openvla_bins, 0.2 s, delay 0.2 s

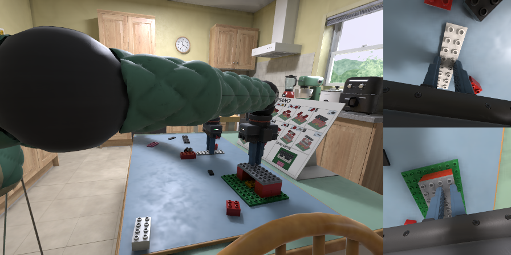R 205 107 601, -3 97 22, 95 -4 31, 13. L 84 100 836, -3 97 22, -25 -22 94, 25. Camera 309, 3 -97 -22

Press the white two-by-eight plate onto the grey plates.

127 127 128 128 128 128 30 127 127 128 128 128 128 0
